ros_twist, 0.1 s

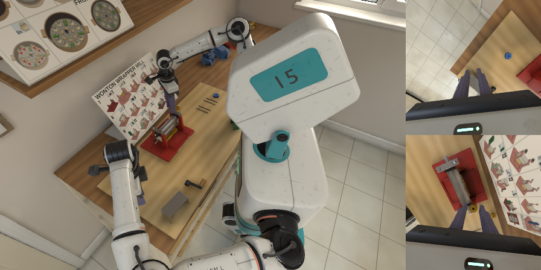R 463 -381 1014, 0 1 -100, 59 -81 0, 37. L 461 99 1049, 0 0 -100, 40 -92 0, 22. Base. Camera 214 401 1773, 8 -64 -77, -99 -12 0

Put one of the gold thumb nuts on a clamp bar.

right_twist: {linear: {x: 0.000, y: 0.000, z: -0.010}, angular: {x: 0.00, y: -0.01, z: 0.42}}
right_gripper: {position: 0.037}
left_twist: {linear: {x: 0.000, y: 0.000, z: 0.000}, angular: {x: 0.00, y: 0.00, z: 0.00}}
left_gripper: {position: 0.022}
cmd_vel: {linear: {x: 0.000, y: 0.000}, angular: {z: 0.00}}
